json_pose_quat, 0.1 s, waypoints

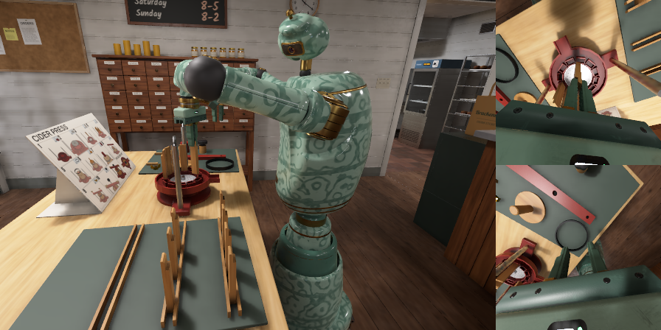R 420 -309 230, 0 1 -100, -59 -81 -1, 34. L 464 60 212, -1 1 -100, 46 89 0, 6. Base. Camera 271 875 442, 0 -93 -36, -100 -1 2
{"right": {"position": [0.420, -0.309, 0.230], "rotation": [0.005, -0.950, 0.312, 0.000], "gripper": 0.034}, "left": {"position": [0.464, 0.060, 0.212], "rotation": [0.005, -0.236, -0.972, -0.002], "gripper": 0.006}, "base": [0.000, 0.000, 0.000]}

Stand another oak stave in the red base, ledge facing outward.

{"right": {"position": [0.420, -0.308, 0.229], "rotation": [0.006, -0.950, 0.312, 0.000]}, "left": {"position": [0.489, -0.007, 0.202], "rotation": [0.001, -0.180, -0.984, 0.000], "gripper": 0.000}, "base": [0.000, 0.000, 0.001]}
